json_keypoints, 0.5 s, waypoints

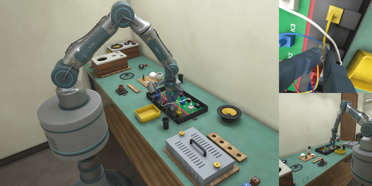R 457 -340 56, 5 9 -100, -93 36 -1, 10. Base. Camera -428 -949 784, 62 60 -51, 65 -75 -10
{"arm": {"points": [451.1, -350.8, 175.6, 470.6, -345.6, 56.4, 442.7, -334.7, 56.0]}, "base": [0.0, 0.0, 0.000]}

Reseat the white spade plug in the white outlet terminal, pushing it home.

{"arm": {"points": [454.9, -341.3, 159.2, 467.4, -341.8, 39.4, 447.2, -333.9, 39.2]}, "base": [0.0, -0.1, 0.000]}
